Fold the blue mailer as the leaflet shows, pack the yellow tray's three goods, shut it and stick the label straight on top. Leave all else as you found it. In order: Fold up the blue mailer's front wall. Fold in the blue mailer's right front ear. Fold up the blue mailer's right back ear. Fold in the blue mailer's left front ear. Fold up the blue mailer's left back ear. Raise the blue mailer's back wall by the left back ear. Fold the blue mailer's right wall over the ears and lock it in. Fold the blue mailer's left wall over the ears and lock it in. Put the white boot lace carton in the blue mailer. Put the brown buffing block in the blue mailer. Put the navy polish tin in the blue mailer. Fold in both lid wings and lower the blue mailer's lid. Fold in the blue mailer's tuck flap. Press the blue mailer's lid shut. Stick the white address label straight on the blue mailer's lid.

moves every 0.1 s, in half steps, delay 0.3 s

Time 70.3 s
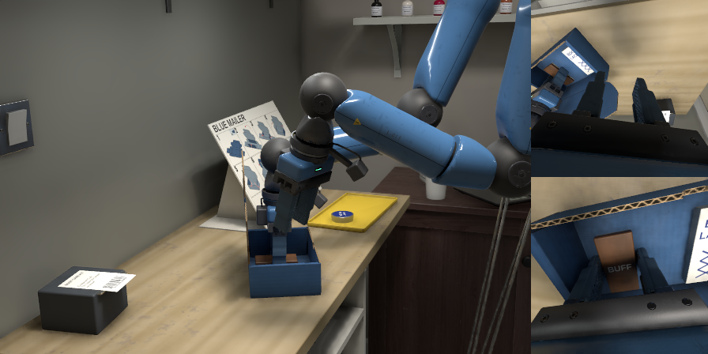C514 R502630588497600500504500400049e580554606 L506587522477595520435500424040e594561508

hold
hold
R500498500
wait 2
R501486498
R500464500500498500500
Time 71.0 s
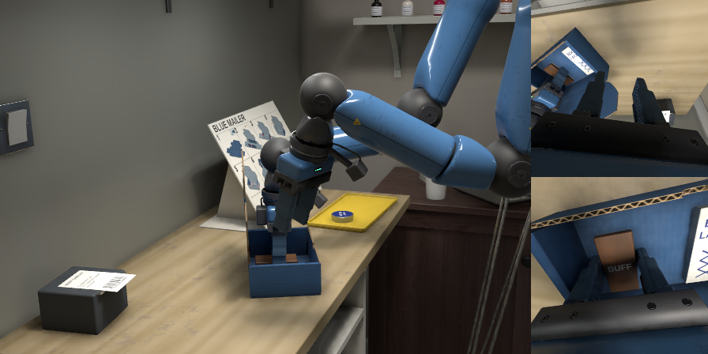C514 R502630588497600500504500400049e580554606 L506587522477595520435500424040e594561508

R504424505500488500500
R508394518500478500500
R516416561500472500500
R522458606500470500524
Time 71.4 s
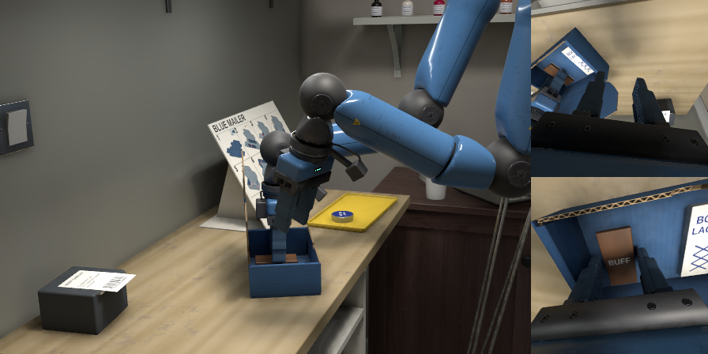C514 R502618589497600499510500401049e582555606 L506587522477595520435500424040e594561508

R534488626500470500500
R547502626501470498500
R565508618501470498500
R580512608502470501500
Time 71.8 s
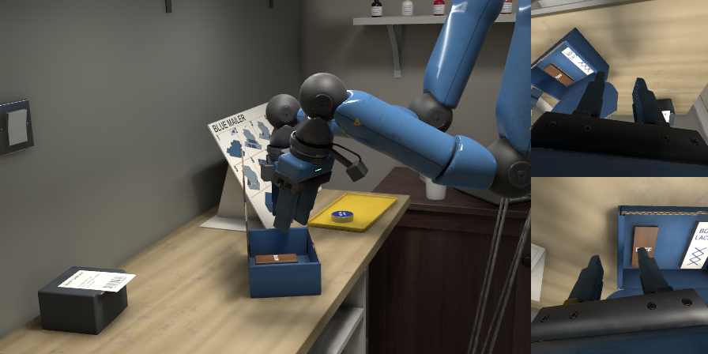C514 R509609611496600498532499405049e589558613 L506587522477595520435500424040e594561508

R587514603502472501500
R587514603503472499500
R587514603503470499500
R584518601501470498500
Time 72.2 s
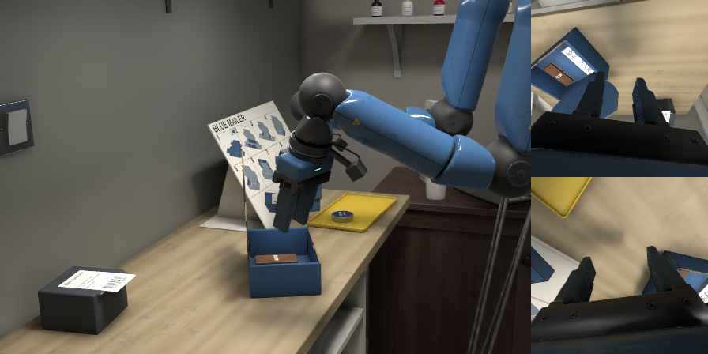C514 R524612632496600497550499413073e604561617 L506587522477595520435500424040e594561508

R566534591501470498500
R545546575503472499500
R523532545503484499500
R507512516
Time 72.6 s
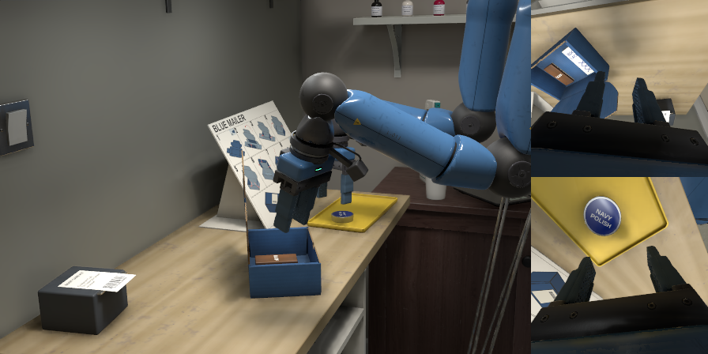C514 R542618654497600497570499429073e613562617 L506587522477595520435500424040e594561508

hold
R501500498500500500500
hold
R500504500
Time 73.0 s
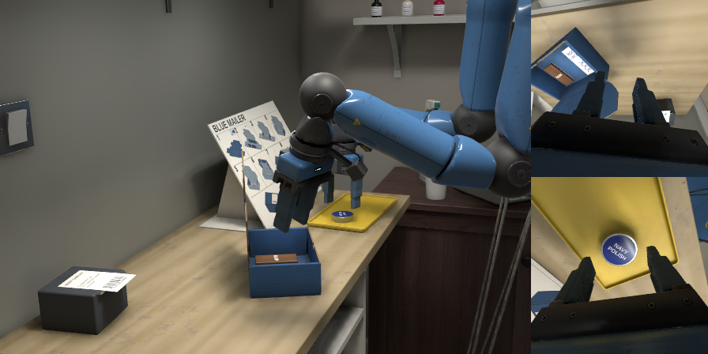C514 R544620658498600497573500432073e613562617 L506587522477595520435500424040e594561508

R499528502
R499550502
R500544500
R500526500
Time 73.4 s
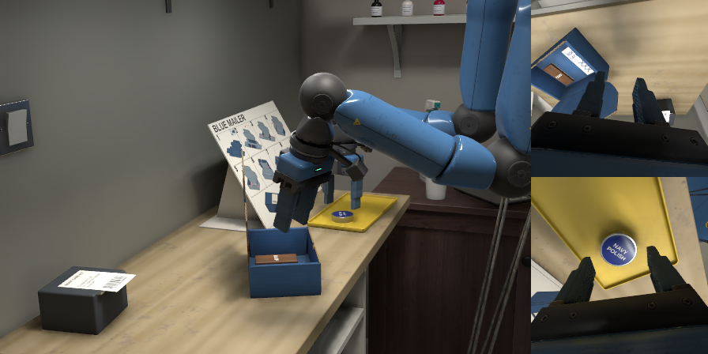C514 R544625658498600497573500432073e613562617 L506587522477595520435500424040e594561508

R500512500
hold
hold
R502498501500500500480
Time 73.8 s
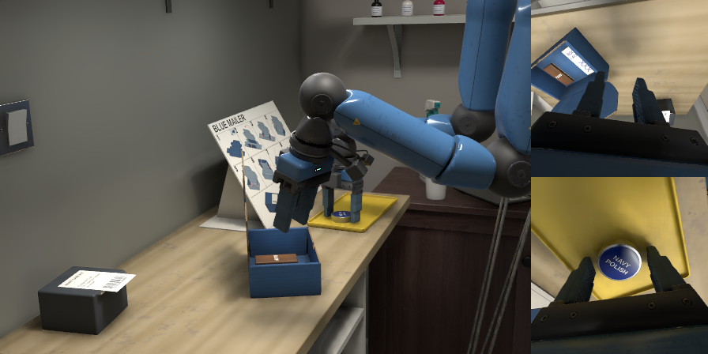C514 R544630658498600497573500432073e613562617 L506587522477595520435500424040e594561508

hold
R500500500
hold
hold
hold
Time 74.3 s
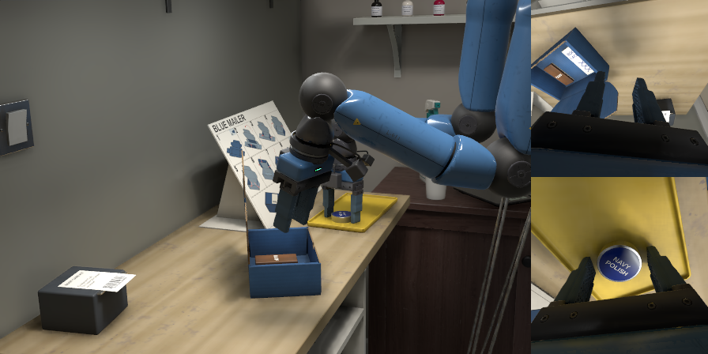C514 R544630658498600497573500432064e613562617 L506587522477595520435500424040e594561508

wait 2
R500476500
R500450496500498500500
R499424472500488500500
R493412446497480501500
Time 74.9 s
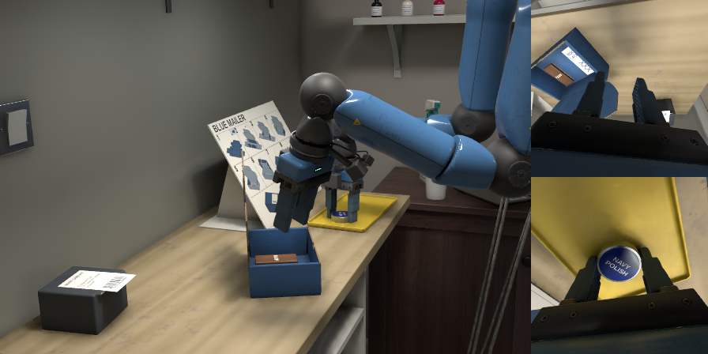C514 R544628658498600497573500432056e613562617 L506587522477595520435500424040e594561508

R471430425497476501500
R444460410497474501500
R428482406496474500500
R423494408496474500500
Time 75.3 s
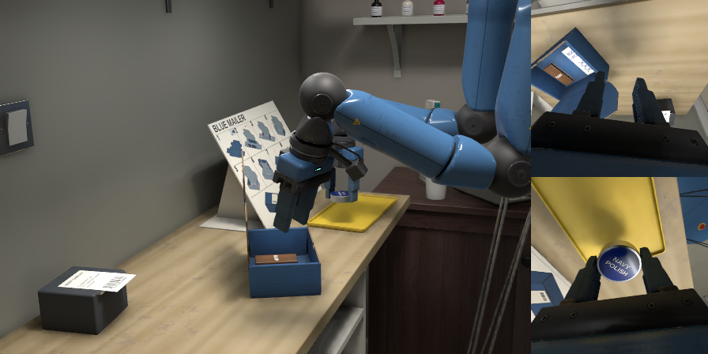C514 R541612648497600496581500442056e614562616 L506587522477595520435500424040e594561508

R418496407495474502500
R419496406495474502500
R423496403496474503500
R429496402496474503500
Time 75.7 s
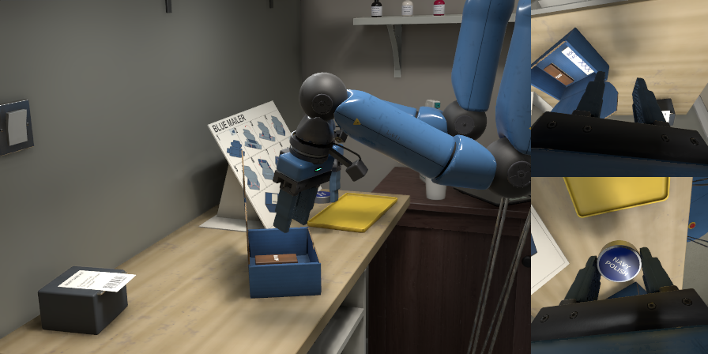C514 R524609628498600493591499459056e603561617 L506587522477595520435500424040e594561508

R447496393497474501500
R469498385497474501500
R488500380496476503500
R497504380495476502500
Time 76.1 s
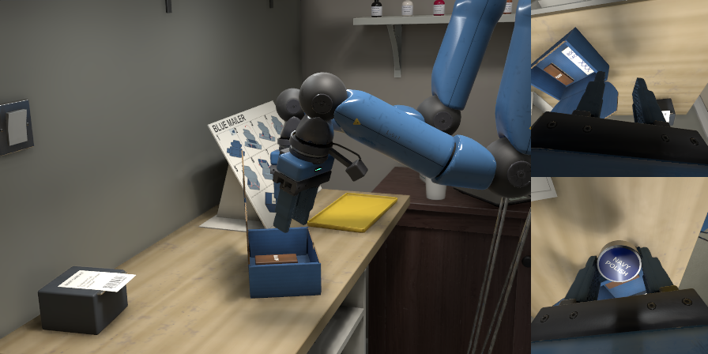C514 R509608603499600491598499480056e589558614 L506587522477595520435500424040e594561508

R493510391495474502500
R488516409497476501500
R490512447497486501500
hold
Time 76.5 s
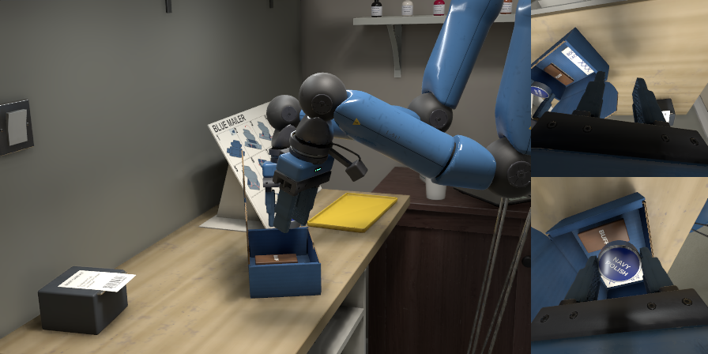C514 R506610578500599489600500499056e584556606 L506587522477595520435500424040e594561508

hold
hold
hold
R501500498
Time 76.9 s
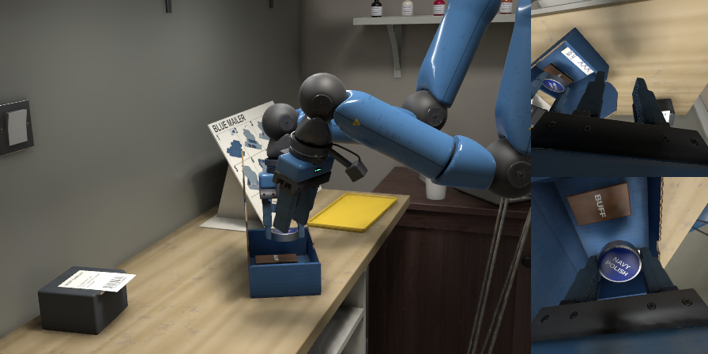C514 R505611574501599488600500503056e582555604 L506587522477595520435500424040e594561508

R496518498502498501500
R490548497506498501500
R489570499511500501500
R495576502513500501500
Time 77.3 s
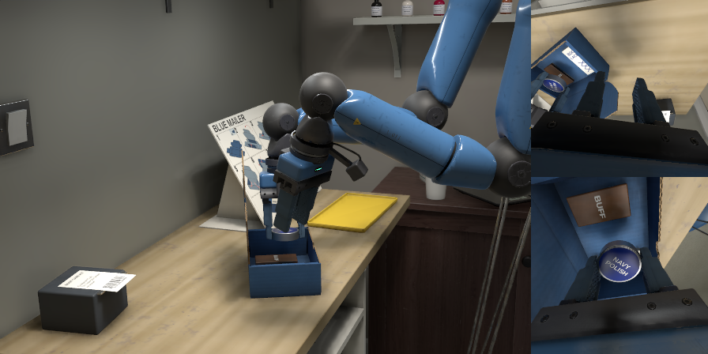C514 R505613574500599488600500504056e582554604 L506587522477595520435500424040e594561508

R499562502509500500500
R501536498
R500516500502500501508
hold
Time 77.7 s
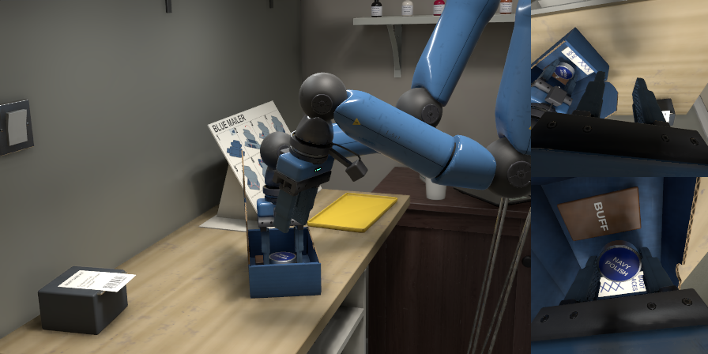C514 R504629574501600496600499504056e578552601 L506587522477595520435500424040e594561508

hold
hold
hold
hold
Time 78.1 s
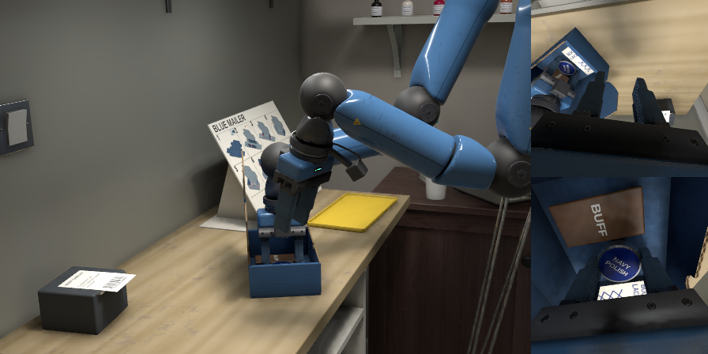C514 R504630574500600497600500504059e577552601 L506587522477595520435500424040e594561508

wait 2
R502486501
R502468501
R503436499
R506410506
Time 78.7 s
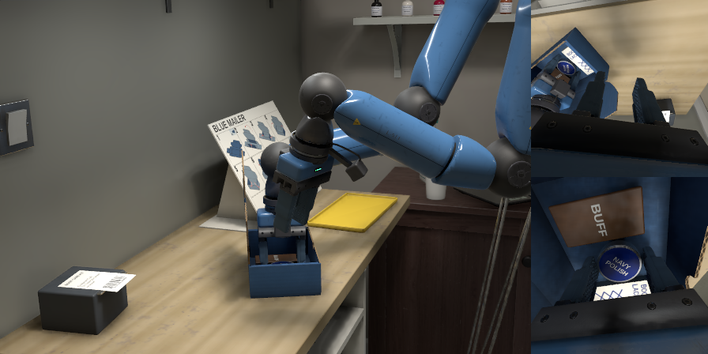C514 R504629574500600497600500504064e577552601 L506587522477595520435500424040e594561508

R505408532497504501500
R505424562496512500477
R504444584492526502500
R502460597486540504500
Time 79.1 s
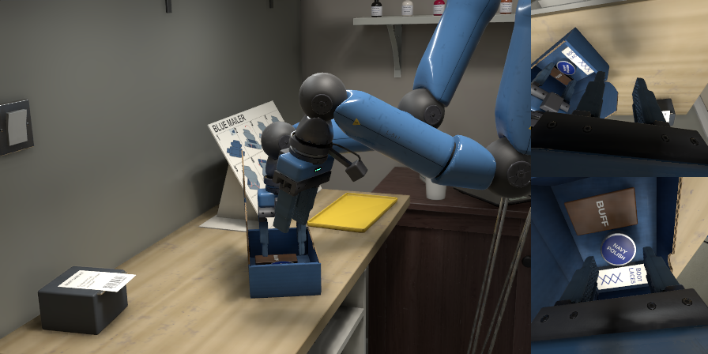C514 R505614575500600496600500504064e581554603 L506587522477595520435500424040e594561508

R497462601484548505500
R491458600484548505500
R483454593484548505500
R476452589485548506500
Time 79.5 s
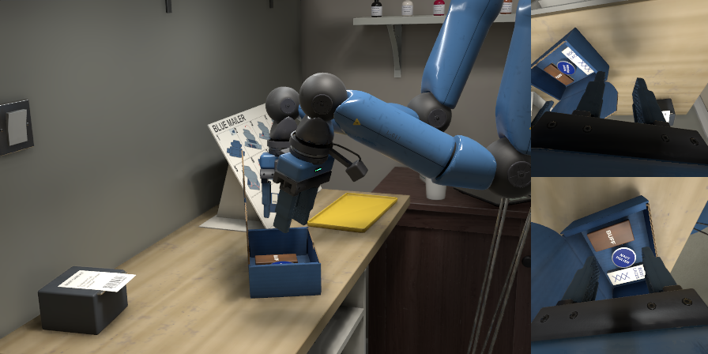C514 R505603594495599488598502480046e587557612 L506587522477595520435500424040e594561508

R472450589485548506500
R473452583485546506500
R484470550491528504500
R496490516
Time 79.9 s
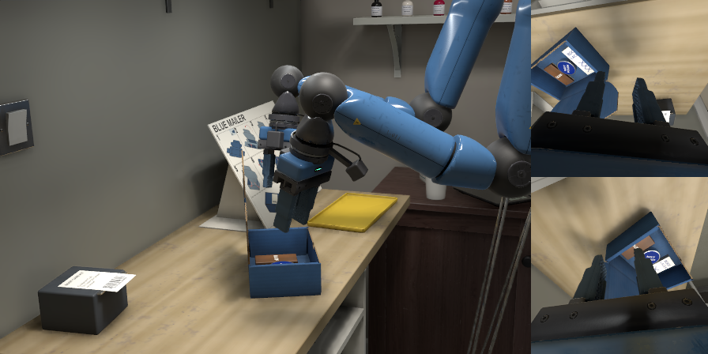C514 R502592615485597480584502446041e586557619 L506587522477595520435500424040e594561508

hold
hold
hold
hold
